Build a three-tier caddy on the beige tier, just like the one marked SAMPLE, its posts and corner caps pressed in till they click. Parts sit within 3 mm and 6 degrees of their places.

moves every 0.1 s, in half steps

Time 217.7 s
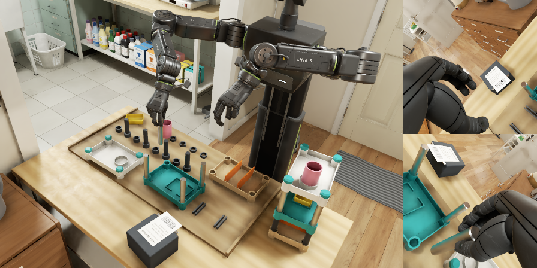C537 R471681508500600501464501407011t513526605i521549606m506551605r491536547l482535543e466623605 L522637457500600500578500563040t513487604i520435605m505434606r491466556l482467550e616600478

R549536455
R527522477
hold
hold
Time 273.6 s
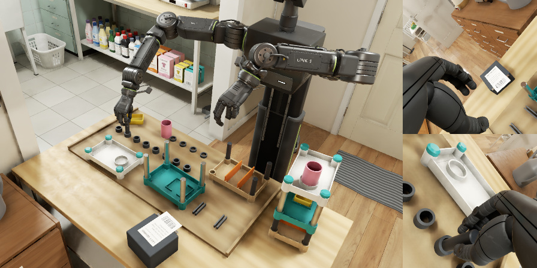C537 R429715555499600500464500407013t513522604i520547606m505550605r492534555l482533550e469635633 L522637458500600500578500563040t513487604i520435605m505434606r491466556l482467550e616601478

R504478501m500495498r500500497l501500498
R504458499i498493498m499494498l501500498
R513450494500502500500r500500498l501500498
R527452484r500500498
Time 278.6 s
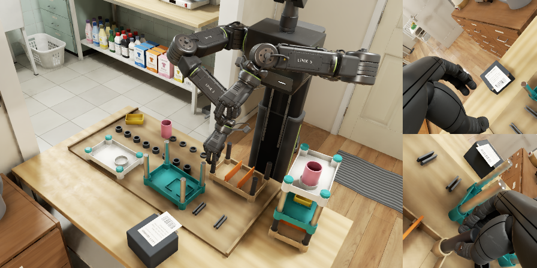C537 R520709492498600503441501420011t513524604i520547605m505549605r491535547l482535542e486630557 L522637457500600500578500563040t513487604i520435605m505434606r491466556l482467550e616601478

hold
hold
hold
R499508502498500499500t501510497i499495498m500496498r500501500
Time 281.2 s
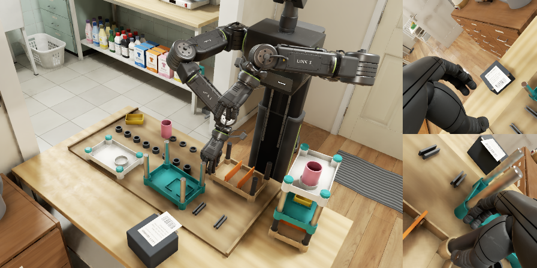C537 R519715491500600500441500420040t513513604i520566605m506566605r492534555l482533550e486635557 L522637457500600500578500563040t513487604i520435605m505434606r491466556l482467550e616602478

R503398505
R501418503e494448511
R499440502
R500468500
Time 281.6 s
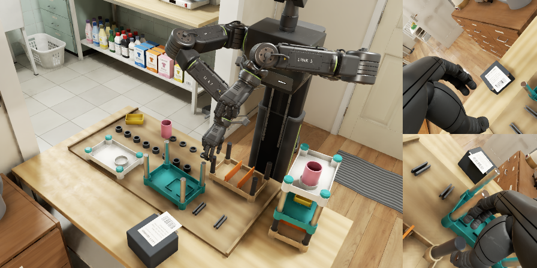C537 R519701492500600500441500420041t513512604i520566605m506566605r492534555l482533550e484625559 L522637457500600500578500563040t513487604i520435605m505434606r491466556l482467550e616601478

hold
R501496503
hold
hold
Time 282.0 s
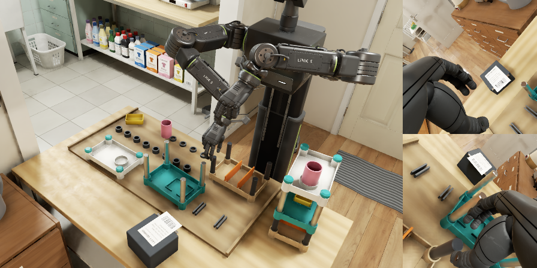C537 R519700492500600500441500420041t513512604i520566605m506566605r492534555l482533550e484624560 L522637457500600500578500563040t513487604i520435605m505434606r491466556l482467550e616601478

R501480503t500497500i500503500m500503500
R499462502t500492500i500509500m500509500
R490452499t500487500i500514500m500514500
R475454494t500483500i500516500m500517500
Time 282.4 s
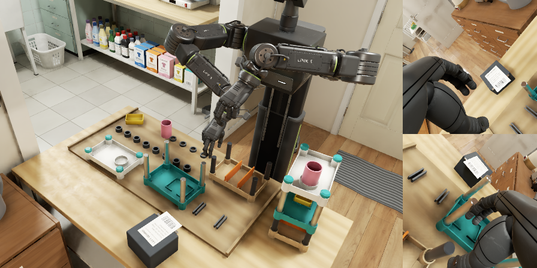C537 R519694491500600500441500420062t513503605i520577606m506577605r492534555l482533550e484621561 L522637457500600500578500563040t513487604i520435605m505434606r491466556l482467550e616601478

R446460484500502500500t500485499m500514500e489478521
R418466474500504500500i500507499e485480527
R396474469500506500500t500497499i500503499
R385482465499506502500
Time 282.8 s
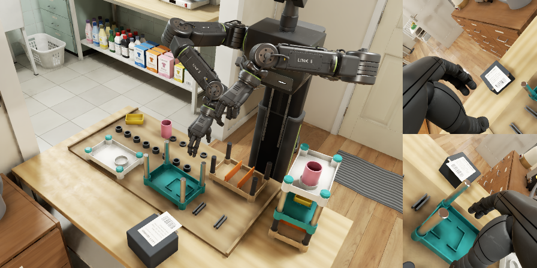C537 R504689487500600500439500421080t513491604i520587605m506588605r492534555l482533550e481618565 L522637457500600500578500563040t513487604i520435605m505434606r491466556l482467550e616601478

R385494465499506502500
R393504468
R415512476497504501500
R444518483
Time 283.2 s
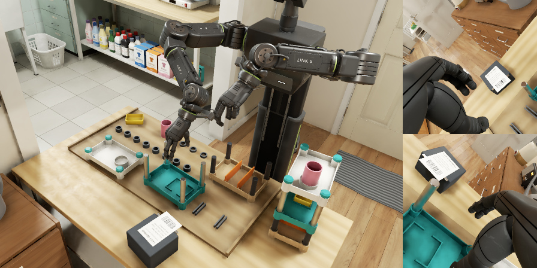C537 R486690481500600500437500423080t513491603i520587605m506588605r492534555l482533550e479621568 L522637457500600500578500563040t513487604i520435605m505434606r491466556l482467550e616601478

R471514492
hold
hold
hold
hold
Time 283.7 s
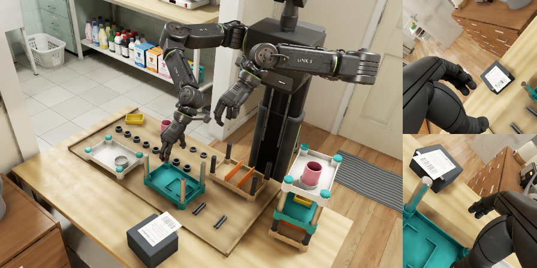C537 R483691480499600500436499423080t513491603i520587605m506588605r492534555l482533550e478623568 L522637457500600500578500563040t513487604i520435605m505434606r491466556l482467550e617601478

hold
R504500501
hold
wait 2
R501518503e504504493
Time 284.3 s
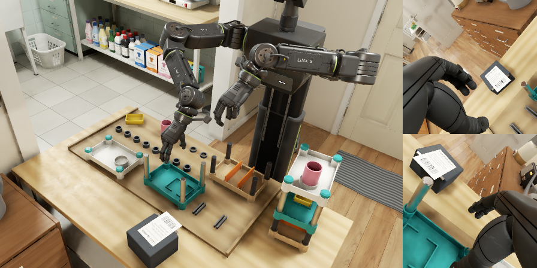C537 R484691480499600500436499423080t513491603i520587605m506588605r492534555l482533550e478623568 L522637457500600500578500563040t513487604i520435605m505434606r491466556l482467550e616601478

R501538503
R504566501501500498500
R504586501
R502596501501502498500
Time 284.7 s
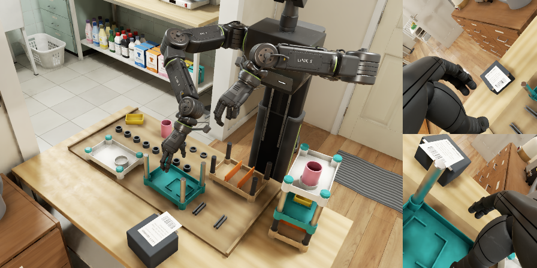C537 R484704480500600500436500423080t513491603i520587605m506588605r492534555l482533550e479628566 L522637457500600500578500563040t513487604i520435605m505434606r491466556l482467550e616601478

R501594503e513556479
R503578503
R503558503
R503532503
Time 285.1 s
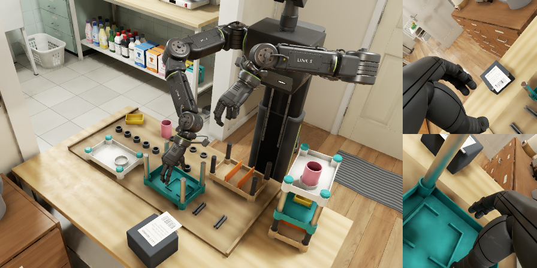C537 R484717480501600500436501423080t513491603i520587605m506588605r492534555l482533550e481636563 L522637457500600500578500563040t513487604i520435605m505434606r491466556l482467550e617601478

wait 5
R499498502
R499496502
hold
hold
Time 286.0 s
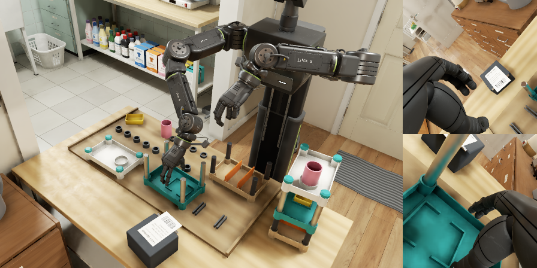C537 R484718480500600500436500423080t513491603i520587605m506588605r492534555l482533550e481637563 L522637457500600500578500563040t513487604i520435605m505434606r491466556l482467550e617601478

hold
R502512501t500506501i500495501m500497500
R502526501t500509501i500493501m500495500
R502540501i500493500m500495500
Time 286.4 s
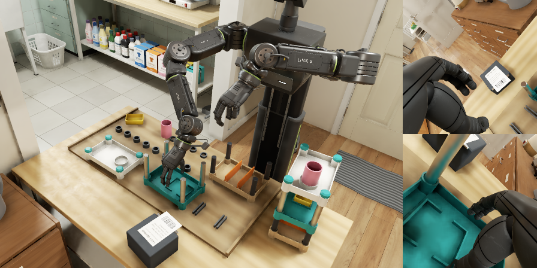C537 R484720480500600500436500423073t513498605i520582606m506584605r492534555l482533550e482639562 L522637457500600500578500563040t513487604i520435605m505434606r491466556l482467550e617601478

R501546503t500505500i500495500m500495500
R499540502t500505500i500496500m500495500
R501530503t500505500i500495500m500495500
Rt500506500i500495500m500495500
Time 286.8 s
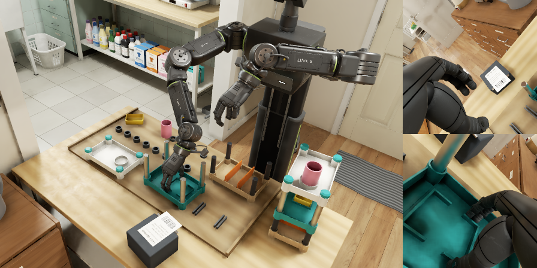C537 R484727480500600500436500423063t513502604i520576605m505579605r492534555l482533550e483644561 L522637457500600500578500563040t513487604i520435605m505434606r491466556l482467550e617601478

Rt500501500i499500500m500495500
R501504503i500501500m500494500
hold
Rm500495500
Rt500501500m500494501
hold
Rt500511500i500495500m500495500r500500499l500500499
Rt501521499i499490500m500491499r500500497l500500498
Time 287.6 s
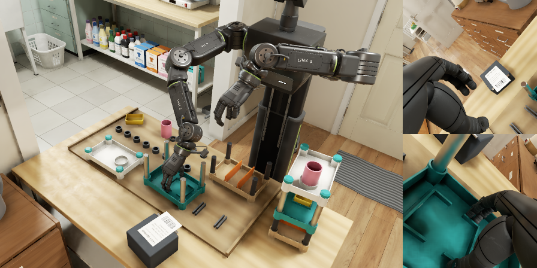C537 R484727479500600500436500423061t512502604i520576605m505576605r492534555l482533550e483644561 L522637458500600500578500563040t513487604i520435605m505434606r491466556l482467550e616601478

Rt502529497i499486500m500486499
R501498504l501500498e502496494
R501490503t502529496i499485499m499485498r500500498l501500498e501488496
R501476503r500500498
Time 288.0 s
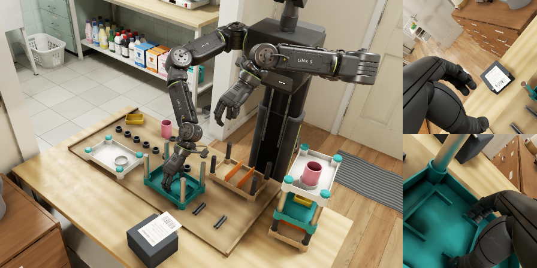C537 R484727480500600500436500423058t513504604i520575605m506575605r492534552l483533547e483643561 L522637457500600500578500563040t513487604i520435605m505434606r491466556l482467550e616601478

R501458503r500500498l500500498
R507432504
R517412506i499486500r500500498l500500498
R533400509499498502500e491440508 Le496500501
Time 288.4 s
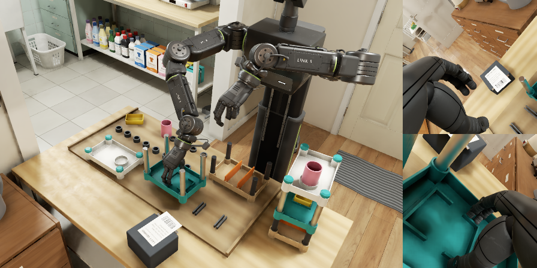C537 R485717480500600500436500423058t513504604i520575605m505575605r492534550l482533545e481637563 L522637457500600500578500563040t513487604i520435605m505434606r491466556l482467550e617601478

R551400511e496436505
R575406515t501528496m500485498r500501498l500501499e506438496
R595416517
R613430521502498501500
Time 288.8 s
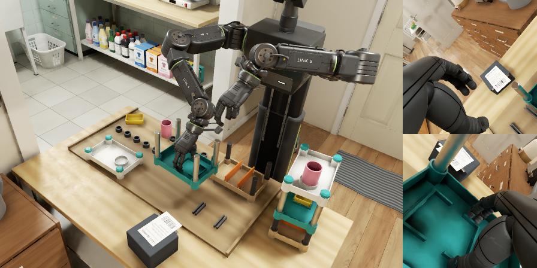C537 R496701482500600499436499423058t513504604i520575605m505575605r492534548l482534544e481626563 L522637457500600500578500563040t513487604i520435605m505434606r491466556l482467550e617601478

R623442523
R627456524500496500500e536472463
R631464523e550464453
R631476525501496498500r499501499l500501499e562458447
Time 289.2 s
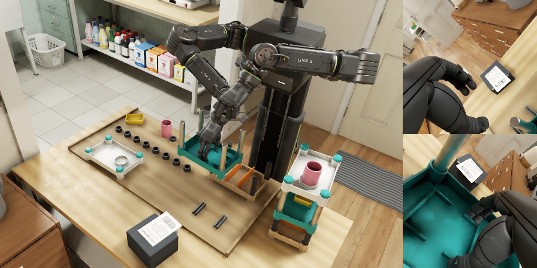C537 R518693485499600499438499422058t513504604i520575605m505575605r492534548l482534544e487620558 L522637457500600500578500563040t513487604i520435605m505434606r491466556l482467550e616601478

R629486525e567468445
R617496523e573472447
R601504519500498500500e568480453
R573512516e554490465
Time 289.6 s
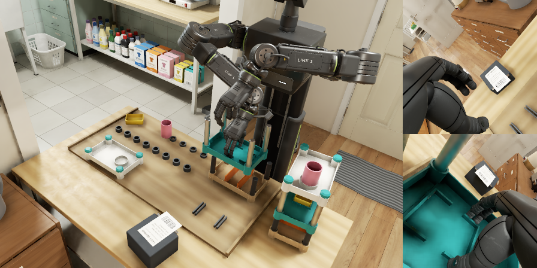C537 R539692489499600500438499421058t513504604i520575605m505575605r491535547l482535543e499614549 L523637457500600500578500563040t513487604i520435605m505434606r491466556l482467550e616601478

R549514512e540494475
R525510508e523496487
Re510494495
hold
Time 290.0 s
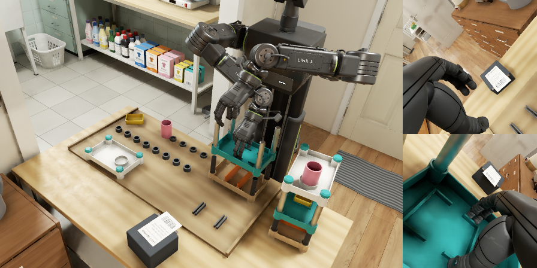C537 R546694490499600500439499421058t513504604i520575605m505575605r491535547l482535543e505613545 L523637457500600500578500563040t513487604i520435605m505434606r491466556l482467550e616601478

hold
hold
R499510502502498501500
R499520502503498503500
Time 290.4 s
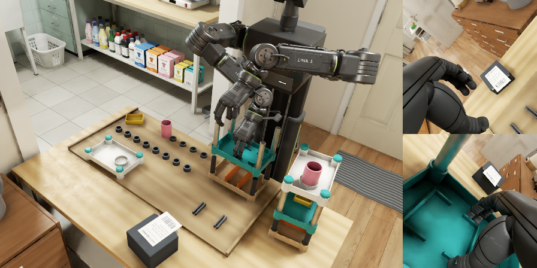C537 R546695490500600500439500421058t513504604i520575605m505575605r491535547l482535543e505613545 L523637457500600500578500563040t513487604i520435605m505434606r491466556l482467550e616601478

R501524503
R501520503e497526495
R501518503
R499516504
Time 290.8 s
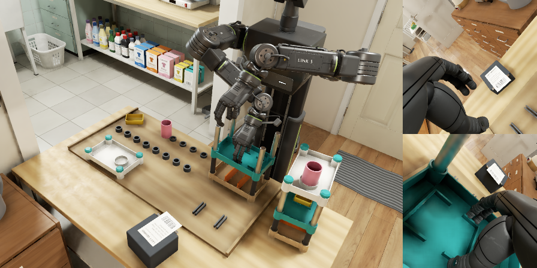C537 R546699490498600501440500420058t513504604i520575605m505575605r491535547l482535543e505617544 L523637457500600500578500563040t513487604i520435605m505434606r491466556l482467550e616601478

R499516504
R499514504
R501512503t500528496r500501500
R501510503e494520500
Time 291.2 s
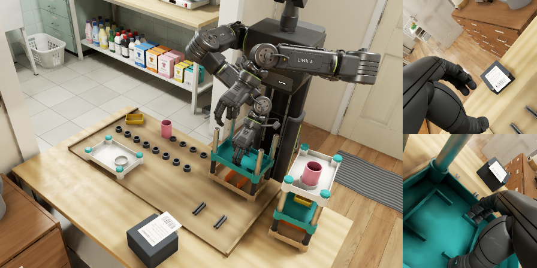C537 R546702490498600501439500420058t512504604i520575605m505575605r491535547l482535543e505620543 L523637457500600500578500563040t513487604i520435605m505434606r491466556l482467550e616601478

R501506503e494518500
R499502504e493512502
hold
hold
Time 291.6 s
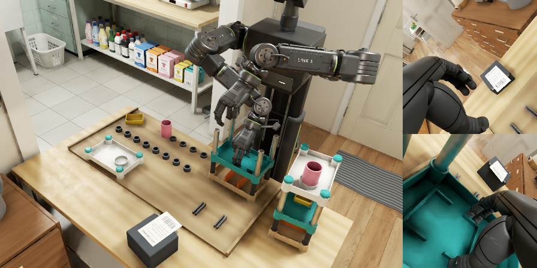C537 R546703490498600501439500420058t512504604i520575605m505575605r491536547l482535543e504622543 L523637457500600500578500563040t513487604i520435605m505434606r491466556l482467550e616601478

Rt500514499i500493500m500492499
Rt500499500i500499500m500499500
Ri500501500m500501500
Rt500499500i500502500m500502500
Rt500499500i500502500m500502500
R499494502t500498500i500503500m500503500
R499476502t500492500i500509500m500509500r500498502l500500502e503474503
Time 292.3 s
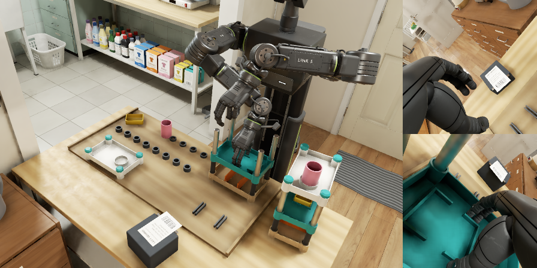C537 R546703490498600501440500420065t512501604i520578605m505578605r491536547l482535543e504622543 L523637457500600500578500563040t513487604i520435605m505434606r491466556l482467550e616601478

R499450502m500509500r500497503l500499503e506446508
R498416506t500496500i500503500m500504500r500499505l500498505e500426519
R492392512i500498500r500500503e497406533
R478380520r500500502l500500503e490396549
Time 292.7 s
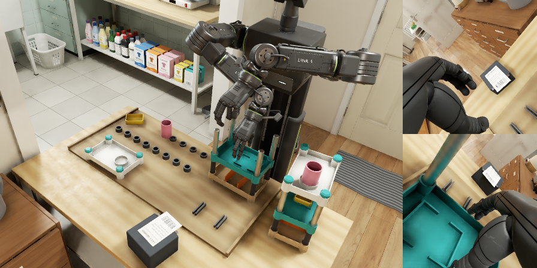C537 R545691491498600501439500420078t512494604i520584606m505585605r491534552l482533547e504610546 L523637457500600500578500563040t513487604i520435605m505434606r491466556l482467550e616601478

R464380532r500500502l501500501e476404564
R446392547500498500500l501500501e454424580
R431408559r500500502l501500501e447430594
R417434571502496501500r500500502l500500501e443436605
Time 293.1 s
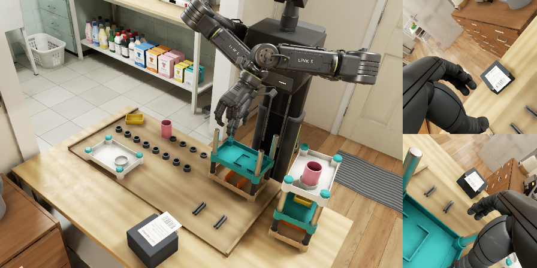C537 R537671497498600500440499420077t512495604i520584605m505585605r492534554l482533549e498594560 L523637457500600500578500563040t513487604i520435605m505434606r491466556l482467550e616601478

R406454578502496501500l500500501e436456614
R402476585502494501500
R399492586500492500500
R399508586500490500500
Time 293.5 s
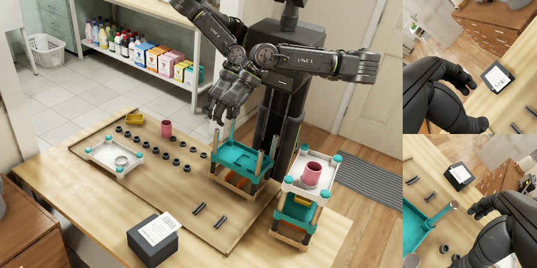C537 R520666511498600500443499418077t512495604i520584605m505585605r492534555l482533550e486590580 L523637457500600500578500563040t513487604i520435605m505434606r491466556l482467550e616601478

R397518586502490501500
R402526585502488501500e429570636
R404532584502488501500e432600644
R407538582500486500500e445624650
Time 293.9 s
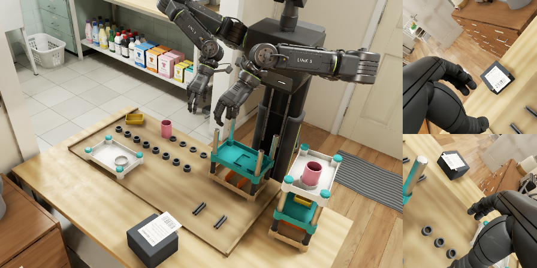C537 R502669526499600500449500414077t512495604i520584605m505585605r492534555l482533550e472601605 L522637457500600500578500563040t513487604i520435605m505434606r491466556l482467550e616601478

R405542582500486500500e470624652
R405546580500484500500e494618648
R408550579502482501500e514606640
R408552579502482501500
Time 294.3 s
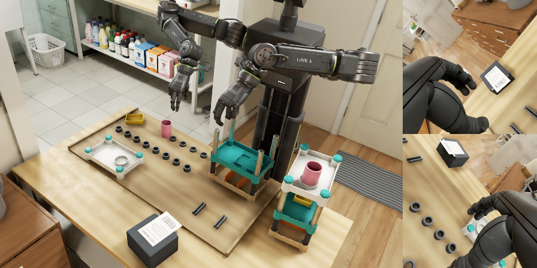C537 R485678540499600500458500409077t512495604i520584605m505585605r492534555l482533550e470623632 L522637458500600500578500563040t513487604i520435605m505434606r491466556l482467550e616601478

R409554577501480503500
R411556576499480502500
R413558576499478502500
R413560576500478500500
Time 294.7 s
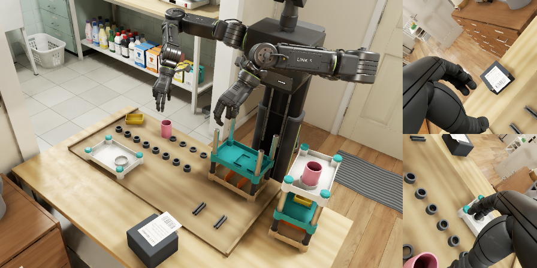C537 R468688553499600500470500405077t512495604i520584605m505585605r492534555l482533550e477635650 L522637458500600500578500563040t513487604i520435605m505434606r491466556l482467550e616601478

R414562574500476500500
R414562572499474502500
R415566570499474502500
R417568571501472503500
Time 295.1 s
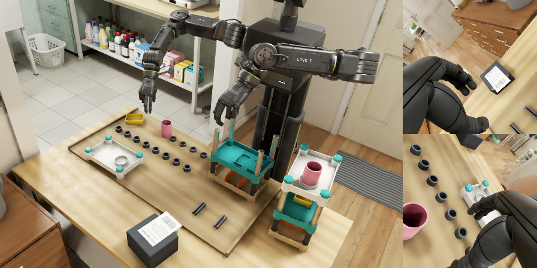C537 R453700566500600499485499401077t512495604i520584605m505585605r492534555l482533550e482639657 L522637458500600500578500563040t513487604i520435605m505434606r491466556l482467550e616601478

R418570569501472503500
R421570566499472502500
R426570562499474502500
R442562548499480502500
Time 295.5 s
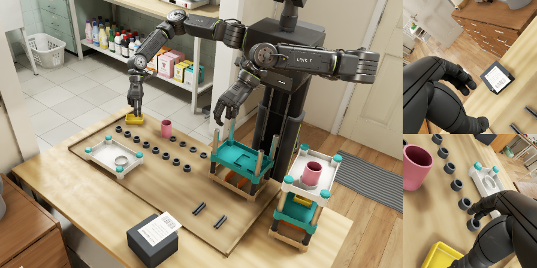C537 R438713578501600499501499400077t512495604i520584605m505585605r492534555l482533550e479637653 L522637458500600500578500563040t513487604i520435605m505434606r491466556l482467550e616601478

R461548533501486503500
R482528517501492503500
hold
hold
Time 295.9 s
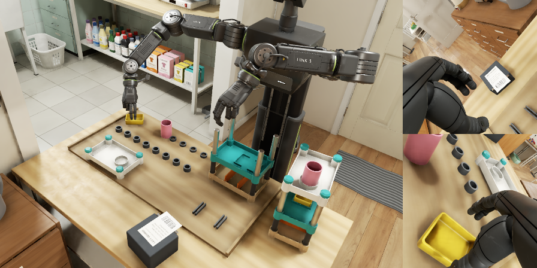C537 R432719582500600500508500400077t512495604i520584605m505585605r492534555l482533550e476636647 L522637458500600500578500563040t513487604i520435605m505434606r491466556l482467550e616601478

hold
hold
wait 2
R504498499
R507498498
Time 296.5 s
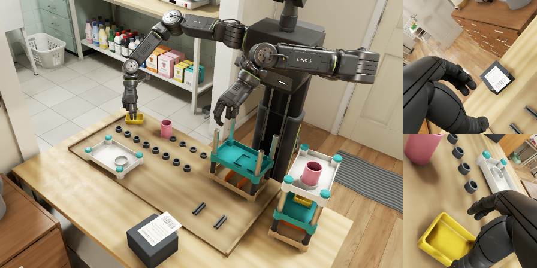C537 R432719582500600500508500400077t512495604i520584605m505585605r492534555l482533550e475636647 L522637458500600500578500563040t513487604i520435605m505434606r491466556l482467550e616601478

hold
hold
hold
R501508503t500503500i500497500m500497500
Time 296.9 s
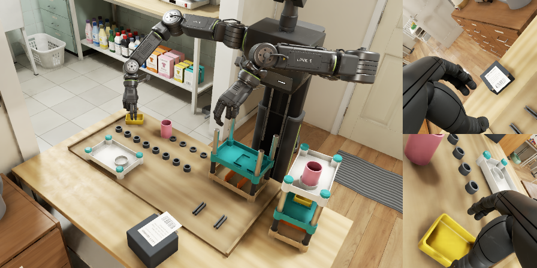C537 R433720582500600500508500400077t512495604i520584605m505585605r492534555l482533550e476637647 L522637458500600500578500563040t513487604i520435605m505434606r491466556l482467550e616601478

R501520503501500498500t500505500i500495500m500494500
R501530503t500505500
R500532500t500505500i500496500m500495500
R502528501t500505500i500495500m500495500
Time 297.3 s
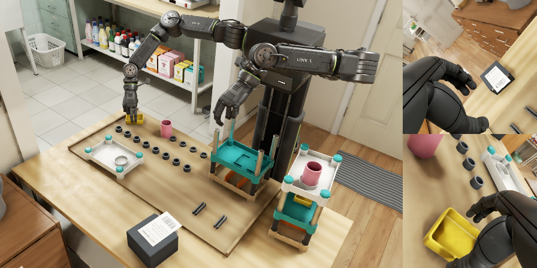C537 R433725582501600500508500400064t512501605i520578605m505578605r492534555l482533550e474637644 L522637458500600500578500563040t513487604i520435605m505434606r491466556l482467550e616601478

R502520501t500505500m500495500e496510486
R504510501t500505500i500495500m500495500
R504504501t500505500i500495500m500495500
Rt500504500i500495500m500495500
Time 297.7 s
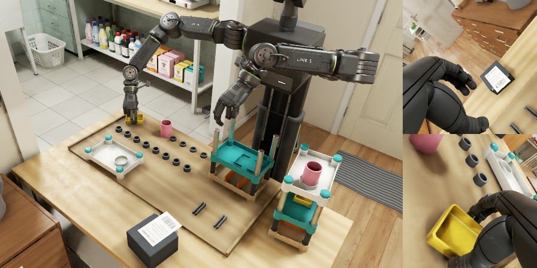C537 R433727582501600500508500400053t512506604i520572605m505572605r492534555l482533550e473638643 L522637458500600500578500563040t513487604i520435605m505434606r491466556l482467550e616601478

Rt500501500i500499500m500499500
Rt501506500i500498500m500498500
Rt501511500i500496500m500496500r500500498l500500498
Rt501513499i499495500m500495499l501500498
Rr500500498
Rt501513499i499493500m500493499r500500498l501501498
R503494499t500512499r500500498
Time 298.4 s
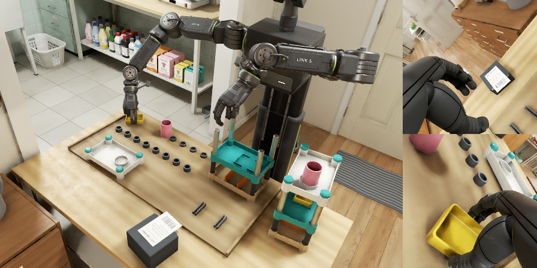C537 R433727583501600500508500400051t513508604i520572605m505572605r492534552l483533547e473638643 L522637458500600500578500563040t513487604i520435605m505434606r491466556l482467550e616601478

R505482497r500500498l500500498
R510466495
R525450483500504500500r500500498l500500498
R543438468500508500500
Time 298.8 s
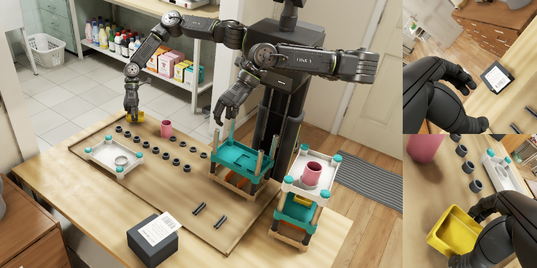C537 R435722581501600500507500400051t512507604i520572605m505572605r492534550l482533545e475637646 L522637458500600500578500563040t513487604i520435605m505434606r491466556l482467550e616601478

R563428452500512500500
R575422441500512500500r500501498l500501498
R583420435498514499500e516494527
R586422432498514499500e508492515
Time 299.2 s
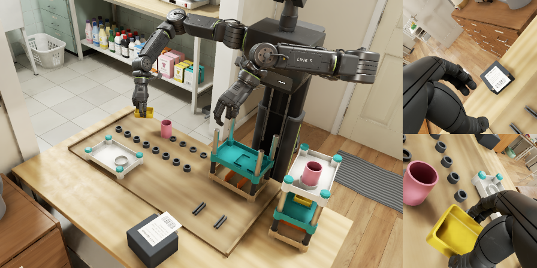C537 R448708570500600500499500400051t512507604i520572605m505572605r492535548l482534543e479637653 L522637458500600500578500563040t513487604i520435605m505434606r491466556l482467550e616601478

R588426433498516499500e501492504
R589430431500516500500r500501499
R589432431500516500500
R589432429498516499500
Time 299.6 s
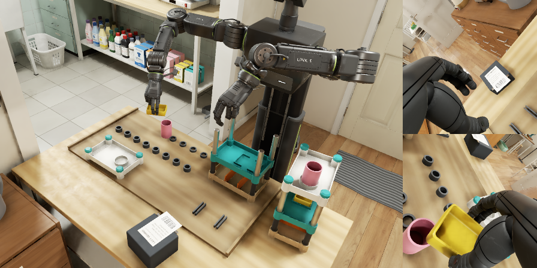C537 R463696558500600500490500401051t512507604i520572605m505572605r492535547l482535543e479636653 L522637458500600500578500563040t513487604i520435605m505434606r491466556l482467550e616601478

R589434429498516499500
R589436429498516499500
R592438428500516500500
R594440428500516500500
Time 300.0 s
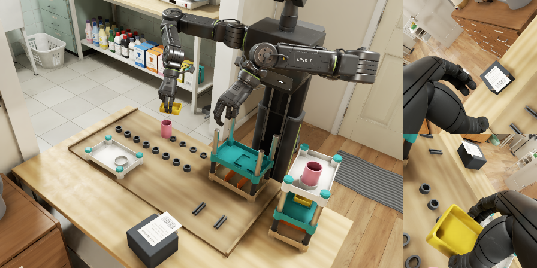C537 R479685545500600500480500402051t512507604i520572605m505572605r492535547l482535543e474633644 L522637458500600500578500563040t513487604i520435605m505434606r491466556l482467550e616601478

R595442426498516499500
R595444424498516499500
R595448424499516497500
R597450425501518498500e480456358
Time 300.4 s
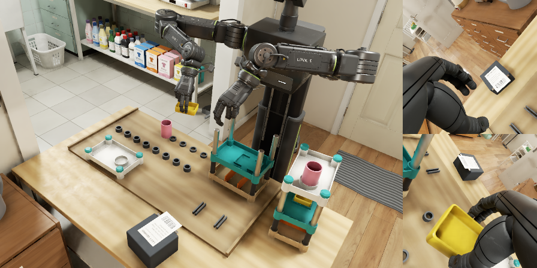C537 R495675532500600500470500405051t512507604i520572605m505572605r492535547l482535543e467628624 L522637458500600500578500563040t513487604i520435605m505434606r491466556l482467550e616601478

R598454423500518500500e494448350
R600458422500516500500e512428346
R600462422498516499500e534412349
R602466423498516499500e558394353
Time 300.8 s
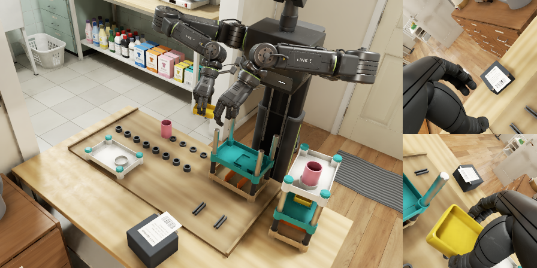C537 R512668517500600500460500408051t512507604i520572605m505572605r492535547l482535543e468616597 L522637457500600500578500563040t513487604i520435605m505434606r491466556l482467550e616601478

R602474423498518499500e582390359
R602482423500518500500e604392366
R603492421500518500500e620404376
R600504422500518500500e624434383
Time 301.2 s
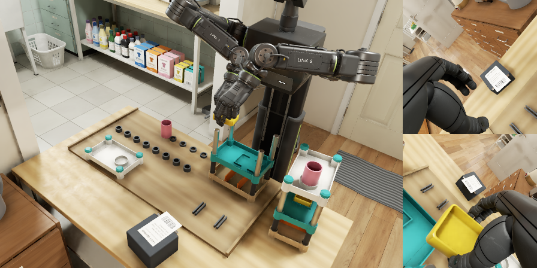C537 R530666503500600500450500413051t512507604i520572605m505572605r492535547l482535543e485597573 L522637457500600500578500563040t513487604i520435605m505434606r491466556l482467550e616601478

R598524423497516501500e614476389
R592544428498516499500e600516392
R580570438498514499500e582550401
R568590449498510499500e553588410
